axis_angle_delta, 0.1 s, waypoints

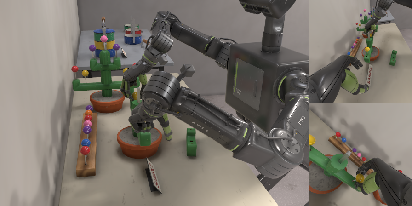R 451 -186 176, -5 -9 -99, 99 -14 -3, 21, tips 15 28 124, 25 61 126, 6 65 125, -10 42 61, -21 41 54. L 490 179 221, -37 -17 -91, -40 92 -1, 58, tips 15 -10 125, 24 -84 126, 6 -83 125, -10 -40 66, -21 -40 59. Base. Camera 754 917 640, -30 -87 -40, -95 32 0

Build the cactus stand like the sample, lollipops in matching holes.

right position: 0.0 0.0 0.0; rotation: 0.27 -0.95 -0.14 0.5; gripper: 0.7; thumb: 0.0 0.2 0.0; index: -0.1 -0.2 0.0; middle: 0.0 -0.1 0.0; ring: 0.0 0.0 0.0; little: 0.0 0.0 0.0
left position: 0.0 -0.1 0.0; rotation: 0.77 0.42 -0.49 0.2; gripper: 5.9; thumb: 0.0 0.0 0.0; index: 0.0 -0.1 0.0; middle: 0.0 -0.1 0.0; ring: 0.0 0.0 0.0; little: -0.1 0.0 -0.1
base: -0.1 0.0 0.0
